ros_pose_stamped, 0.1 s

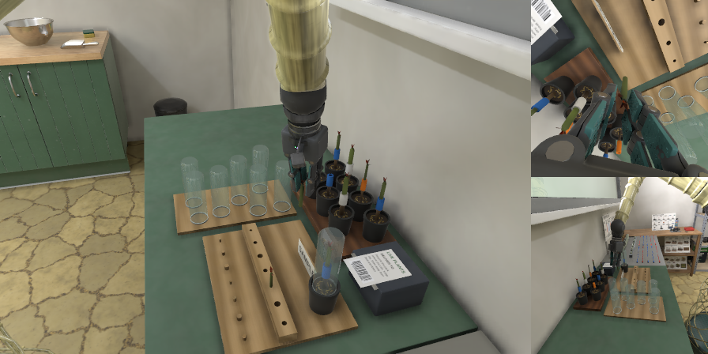R 729 -416 183, 21 3 -98, -11 99 0, 20. Base. Camera 133 -760 644, 66 51 -55, 61 -79 1
pose: {position: {x: 0.7286, y: -0.4159, z: 0.1829}, orientation: {x: -0.055, y: 0.993, z: 0.007, w: 0.105}}
gripper: {position: 0.0197}
base: {forward: 0.0000, left: 0.0000, turn_left: 0.000}

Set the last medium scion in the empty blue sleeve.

pose: {position: {x: 0.7819, y: -0.4148, z: 0.1944}, orientation: {x: -0.055, y: 0.992, z: 0.007, w: 0.110}}
gripper: {position: 0.0188}
base: {forward: -0.0001, left: 0.0000, turn_left: 0.000}
